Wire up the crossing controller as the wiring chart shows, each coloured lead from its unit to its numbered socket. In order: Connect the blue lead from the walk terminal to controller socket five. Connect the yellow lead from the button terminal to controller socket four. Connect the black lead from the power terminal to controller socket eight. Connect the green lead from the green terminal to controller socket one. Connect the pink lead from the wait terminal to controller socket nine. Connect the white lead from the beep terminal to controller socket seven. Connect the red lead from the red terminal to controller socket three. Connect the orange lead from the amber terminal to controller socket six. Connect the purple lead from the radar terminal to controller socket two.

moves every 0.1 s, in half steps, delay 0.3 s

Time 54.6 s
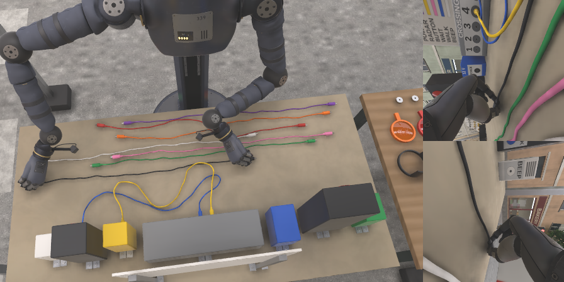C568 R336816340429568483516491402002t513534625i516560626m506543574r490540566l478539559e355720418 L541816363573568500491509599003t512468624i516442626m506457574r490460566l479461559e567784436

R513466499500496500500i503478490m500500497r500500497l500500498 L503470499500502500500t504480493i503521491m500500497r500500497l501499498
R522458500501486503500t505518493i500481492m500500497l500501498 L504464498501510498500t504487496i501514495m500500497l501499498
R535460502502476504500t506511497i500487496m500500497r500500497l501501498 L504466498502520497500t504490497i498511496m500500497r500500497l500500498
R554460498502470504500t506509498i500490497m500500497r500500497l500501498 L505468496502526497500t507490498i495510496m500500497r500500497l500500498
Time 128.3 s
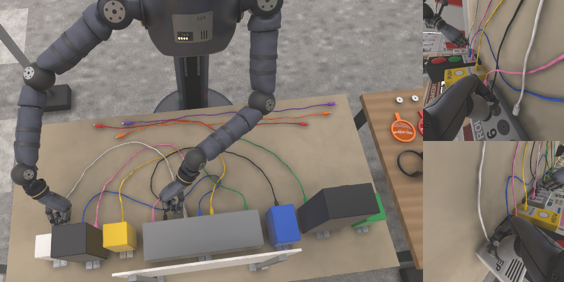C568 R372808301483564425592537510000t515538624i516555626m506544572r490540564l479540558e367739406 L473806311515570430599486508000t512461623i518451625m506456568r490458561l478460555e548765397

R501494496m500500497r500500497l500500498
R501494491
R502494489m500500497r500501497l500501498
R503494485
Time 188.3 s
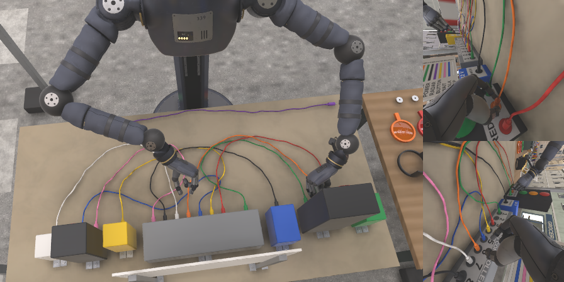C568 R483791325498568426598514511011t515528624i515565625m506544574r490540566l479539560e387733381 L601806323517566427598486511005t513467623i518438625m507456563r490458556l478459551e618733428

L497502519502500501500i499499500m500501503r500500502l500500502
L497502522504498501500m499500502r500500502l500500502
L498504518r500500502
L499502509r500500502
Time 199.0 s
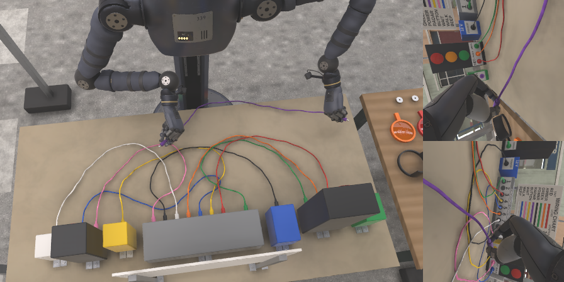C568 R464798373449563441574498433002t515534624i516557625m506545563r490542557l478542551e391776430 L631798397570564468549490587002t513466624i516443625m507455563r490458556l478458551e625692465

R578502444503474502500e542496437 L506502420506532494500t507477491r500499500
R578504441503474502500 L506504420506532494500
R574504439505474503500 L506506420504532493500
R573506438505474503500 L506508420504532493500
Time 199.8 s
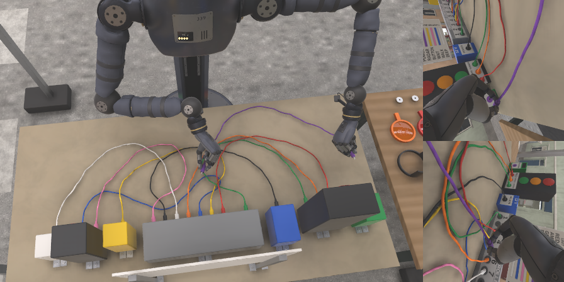C568 R500798348472563428595507469001t513534624i518556625m506545563r490543556l478542551e412776404 L634799360554562444582475552000t510465623i519444626m507455563r490457556l478458551e627708460

R559518434505470503500 L506516437506530494500t509488496i498514494m500499499r500500499
R550520437504470505500 L506516444506528494500t509491498i499510496
R536520447502472504500 L506516456503524495500i498511495
R523516458502478501500 L505514465503518495500t504489497i500511496
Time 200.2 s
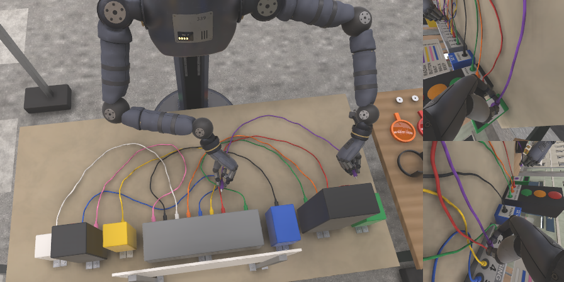C568 R515801335484565425599511488001t513534624i518556625m506545563r490543556l478542551e422770392 L635802345544561434590470532000t511465623i519444626m507455563r490457556l478458551e625726451

R511514466t506523491 L503512473t500488496i501509497
R505512474 L500510478t498488496
R502508487t505517494i501484493 L501506488500500500500
Rt504510497i500491497
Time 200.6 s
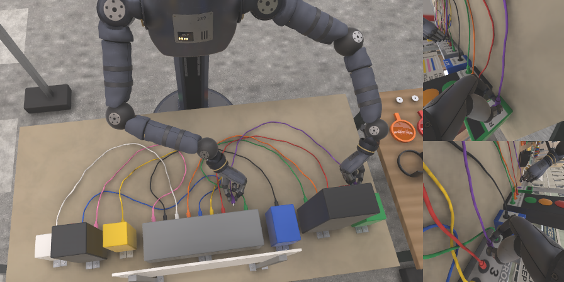C568 R524805321497566425599514509001t513534624i518556625m506545563r490543556l478542551e428761383 L636806334533562429593466513003t519467625i516444625m507454562r490457556l478458551e620736439

R499500502500498500500i500491497
L499500502t499490497i502511496
Rt501510497
hold
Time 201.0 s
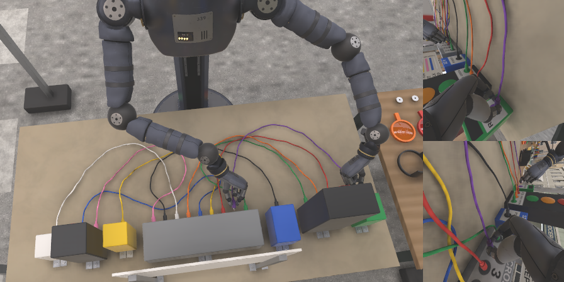C568 R525807319497566425599514509002t515534624i517557625m506545563r490543556l478542551e430760382 L636807331533562429593466513003t517466624i516443626m507454562r490457556l478458551e618738435

Lt499490496
hold
R501500498500498500500 L501498496502504501500
R501500491502490501500 L499500487504510501500
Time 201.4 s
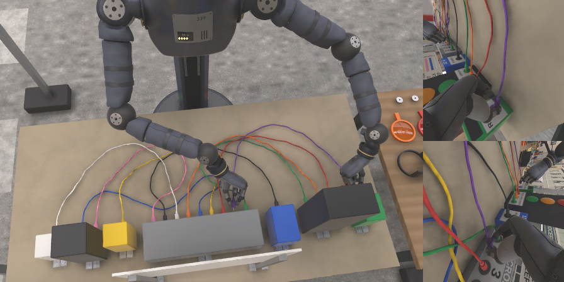C568 R525807319498566425599514510002t516534624i516557626m506545563r490543556l478542551e430760381 L636807331533562429593466513003t516466624i516443626m507454562r490457556l478458551e618738435

R503500485502488501500 L498500482504512501500
R501502484500494500500t500510497 L498500482t500489497
R501500488 L500498486
R499498490 L501498491501500498500
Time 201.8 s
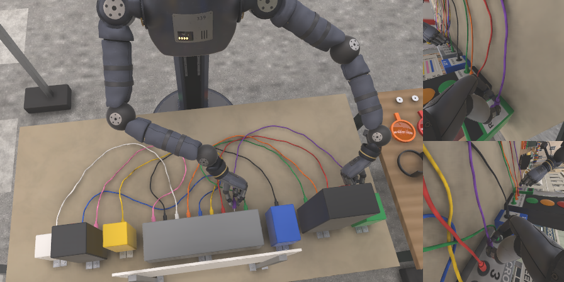C568 R525807318501566425598514514002t516534624i516557626m506545563r490543556l478542551e430759380 L636807330529564429594466508003t515467624i516443625m507454562r490457556l478458551e617739432

R499498490 L498500492
R501502488 L501500488t500488497i502512496
R501502488t499511497i502488496 L501500488t499485496i502514495
Rt499514496i502486495 Lt500483495i503516494
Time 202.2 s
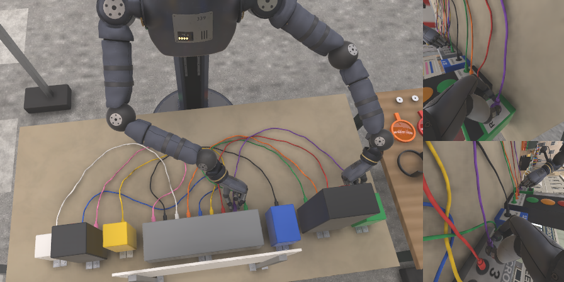C568 R526807315502566425598514516002t515534624i516557626m506545563r490543556l478542551e430756378 L636807327528565429594466506003t515467624i516443625m507454562r490457556l478458551e615740428

Rt499516494i503484493 Lt499481493i503519492
Rt499518493i503482492 Lt500479492i504522490
Rt500521492i504480491 Lt500477491i504524489
Rt500523491i503478490
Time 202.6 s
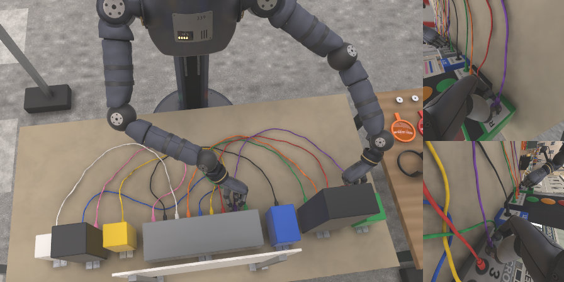C568 R526807314502566425598514516002t515534624i516557626m506545563r490543556l478542551e431756378 L636807326528565429594465506002t515466624i517443626m507454562r490457556l478458551e614740426

R498502492 L498500492
R497502486 L499502487
R498504484 L498502484
R499504483 L498502482
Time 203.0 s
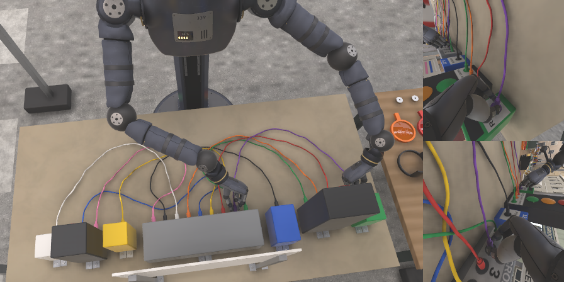C568 R526807314502566425598514516002t515534624i517557625m506545563r490543556l478542551e431756378 L636807326528565429594465506002t515466624i516443625m507454562r490457556l478458551e614740426

R501504481
hold
hold
R499502490 L500502493
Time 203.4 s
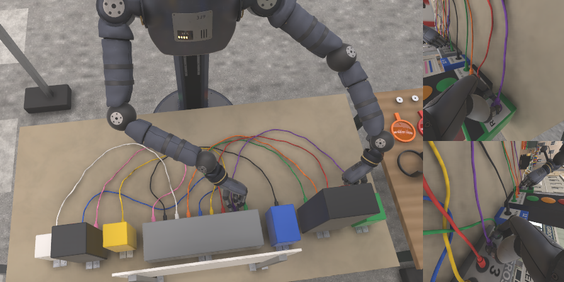C568 R525807313502566425598514516001t515535623i520557625m506545563r490543556l478542551e431755377 L636807326528565429594465506002t515466624i516443625m507454562r490457556l478458551e613740424

R501500496t501516494i500482492 L499500497t499483494i503518493
Rt500506498i499494498 L499500497t500494498i501506498
Rt500499500i499501500 Lt500501500i500499500
Rt500498500i499502500 Lt500502500i500498500
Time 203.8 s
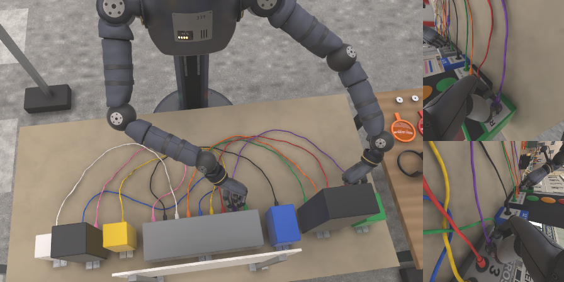C568 R525807313502566425598514516001t514535623i520557625m506545563r490543556l478542551e431755377 L636807326528565429594465506002t514466624i516443625m507454562r490457556l478458551e614740425

Rt500497500i500503500 Lt500503500i500497500
Rt500496500i501503500 Lt500504500i499496500
Ri500503500 Lt500505500i499494500m500501505r500502504l501502503
Rt500499500i499504500m500499503r500499502l500499501 Lm500501504r500501503l500501503
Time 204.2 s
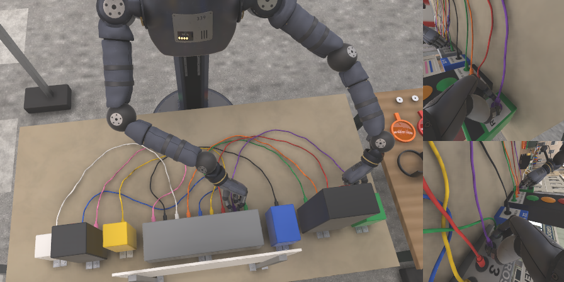C568 R525806313502566425598514515004t515533624i520559626m506545563r490543556l478542551e431755378 L636807325528564429594465506005t515468624i516441626m507454562r490457556l478458551e614740425

Ri497503500m500499507r500497503l501497503 Lt501500500m499501506r500502507l501502506
Rt500500501m500498507r500498506l501498505 Lm500503505r500501504l500501503
Ri497501500m500499507r500499504l500499503 Lm500502505
Rm500500505r500500503l500500502 Lt500499500m500501504r500500502l500500502
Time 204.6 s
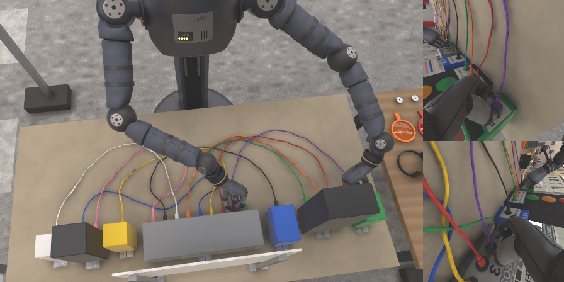C568 R525807312502566425598514515009t514530624i519563626m506544564r490542557l478541551e431755377 L636807325528564429594466506012t514473624i515435626m507456566r490458559l478459554e614740425

Rm500500502r500500502l500500502 Lr500500502
Ri499501500m500501501r500500502 Lm500500502r500500502
Ri499501500r500500502 Lm500499502r500500502l501500502
R499500504m500500501r500500502l501500502 L501500503r500500502
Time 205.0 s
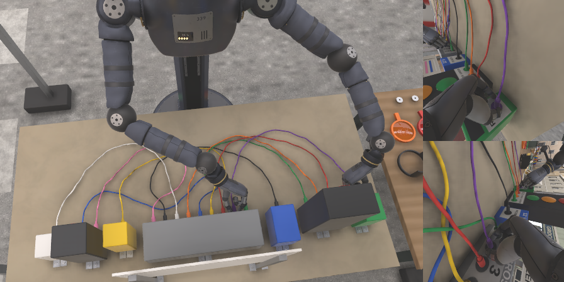C568 R525807312502566425598514516009t514529625i516564626m506543573r490540562l478539555e431755377 L636807325528565429594466506010t515471624i515435626m507458572r490459563l478461557e614740425

R498500513500502500500t501499500m500500501r500500502 L501500513500496500500
R496500524503506499500m500500501r500500502 L498500525499494502500
R495500528503506499500l500500501 L498500528497494501500
R497500522502506501500m500500501r500500501l500500501e494506506 L499500523498494499500
R498502511
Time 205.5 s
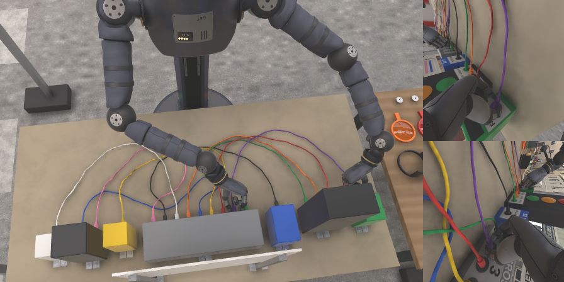C568 R525807314502566425598514515010t515529625i515565626m506543573r490540564l479539558e431756378 L636807326529565429594466507010t515471624i515435626m507457574r490460566l479461559e615740427

R499500502 L501502503
hold
Rt500504500i500495500 Lt500497500i501505500
Rt500505499i500495499 Li500504499
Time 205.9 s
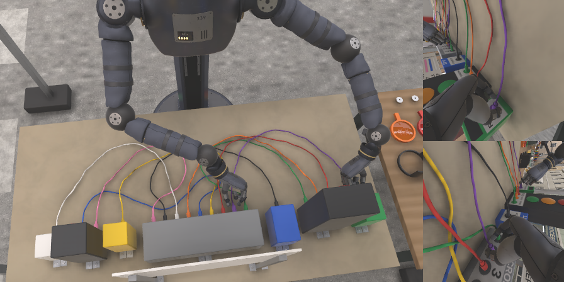C568 R525807319499567426598514511011t515529625i515565626m506543574r490540566l479539559e430758380 L636807331532564430593465511010t515471624i515435626m507457574r490459566l479461560e618738433

Rt500503500i500496500 Lt500492498i501509497m500500498r500500498l500500498
Rt500504499i501495499 L498498499t500501500i500501500m500500501r500501500l500501500
Rt500509498i501491498m500500497r500500498l500500498 Lt500496499i500505499m499500500r500500499l500500499
Rt500502499i500498499m499500500r500499500l501500500 Lt501493498i501508498m500500498r500499498l500500498
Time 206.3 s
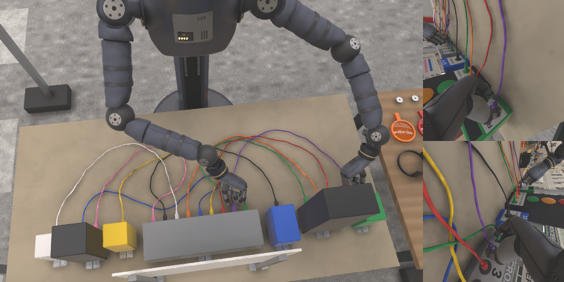C568 R525807318499568426598514511008t515530625i515563626m506543574r490540566l479539559e429758380 L636807331532564430593465511008t515470624i515437626m507457574r490459566l479461560e618738433

Rt500498501i500503501r500500501 Lt500500501i500499501m500499501r500500501l500500501
Ri499506501m500500502r500500501l500500501 Lt500500501i500499500m500500501r500500501l500500501
Ri499504501 Lt500495498i501506498m500500499r500500499l501500499
Lt500502501i500497501m500500501r500500501l501500501
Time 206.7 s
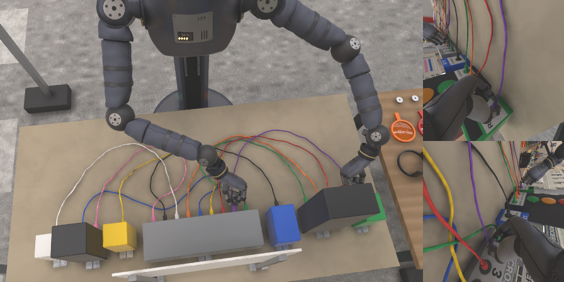C568 R524807318499568426598514511000t515536623i516556624m506543573r490540565l479539558e429758380 L636807331532564430593466511000t515464623i516444624m506457573r490460564l478461558e618738433

Rt500505500i501496500 Lt500498501
Rt500506500i501495500 Lt500498500i500499500m500500501r500500501l500500501
Rt500506500i501495500 Lt501490497i501509497m500500497r500500498l500499498
Rt500501500i500495500 Lt501486495i502515495r500500497l501500497
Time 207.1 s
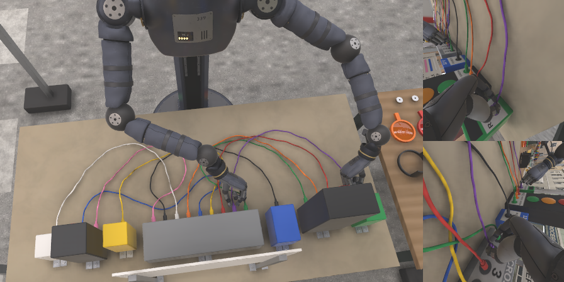C568 R525807318499568426598514511004t515533625i515561625m506543575r490540566l478539559e429758380 L636807331532564430593466511000t515463623i516444624m506457573r490459564l479461558e618738433

Rt500504499i500497499m500500499 Lm500500497r500500497l501500497
Rt500510497i501492497m500500497r500500498l501500499 Lm500500497r500500497l501500497
Rt501516494i502487494r500500497l501500497 Lm500500497r500500497
Rt502517494i503485494m500500497 Lt501487496m500500497r500500497l500500498
